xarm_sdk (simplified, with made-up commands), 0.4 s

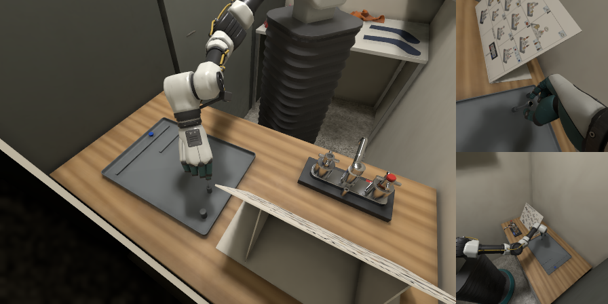R 468 -656 119, 0 0 -100, 99 -11 0, 14, tips 15 26 124, 15 67 125, 7 43 74, -10 40 66, -21 39 59. Base. Camera 809 -699 589, -62 20 -76, 35 93 -4
arm.set_servo_cartesian([468.5, -655.7, 118.7, 179.9, -0.1, 83.5])
arm.set_gripper_position(124)
arm.move_thumb(15.2, 26.2, 124.1)
arm.move_index(15.0, 67.1, 125.2)
arm.move_middle(6.5, 43.3, 73.8)
arm.move_ring(-9.6, 39.9, 65.6)
arm.move_little(-21.0, 38.8, 59.2)
base.move(0.0, 0.0, 0.0)

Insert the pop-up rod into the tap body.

arm.set_servo_cartesian([468.7, -655.7, 118.7, 179.9, -0.1, 83.5])
arm.set_gripper_position(45)
arm.move_thumb(15.3, 32.9, 124.1)
arm.move_index(16.0, 60.5, 125.3)
arm.move_middle(6.4, 43.2, 73.8)
arm.move_ring(-9.6, 39.8, 65.7)
arm.move_little(-20.8, 38.9, 59.3)
